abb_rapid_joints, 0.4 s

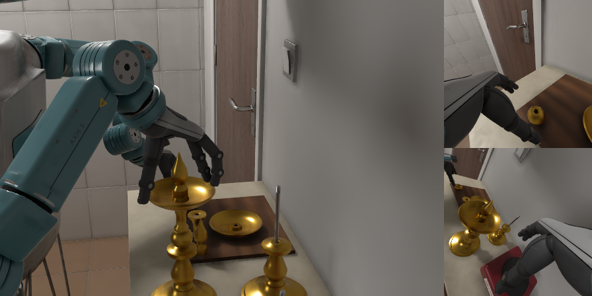R joints 56 58 -19 125 81 -95 16, 420 -262 314, 0 0 -100, 82 57 0, 96, tips 15 -12 123, 21 106 124, 4 106 125. L joints 87 42 -122 131 -147 107 12, 400 263 76, 50 -6 -86, -13 -99 -1, 96, tips 15 10 124, 21 -103 125, 4 -105 125. Torso joints 352. Base. Camera 452 -990 648, 4 93 -35, 100 -5 0
T_ROB_R: MoveAbsJ [56.5,58.3,-19.5,124.9,81.2,-94.9,15.7], vmax, fine, tool0;
T_ROB_R: g_MoveTo 96.0;
T_ROB_R: Set_thumb [15.0,-12.0,123.1];
T_ROB_R: Set_index [21.2,105.6,124.2];
T_ROB_R: Set_middle [4.0,106.3,125.3];
T_ROB_L: MoveAbsJ [86.5,41.8,-122.5,131.4,-146.5,107.4,12.5], vmax, fine, tool0;
T_ROB_L: g_MoveTo 96.0;
T_ROB_L: Set_thumb [15.4,9.7,123.6];
T_ROB_L: Set_index [21.2,-102.8,124.6];
T_ROB_L: Set_middle [4.0,-104.5,125.3];
Set_torso [351.6];
Set_base [0.0,0.0,0.0];

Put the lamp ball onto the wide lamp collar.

T_ROB_L: MoveAbsJ [84.8,39.3,-122.0,127.2,-146.8,105.5,12.4], vmax, fine, tool0;
T_ROB_L: g_MoveTo 61.0;
T_ROB_L: Set_thumb [15.4,-8.1,124.3];
T_ROB_L: Set_index [21.2,-84.8,125.2];
T_ROB_L: Set_middle [4.1,-83.3,125.3];
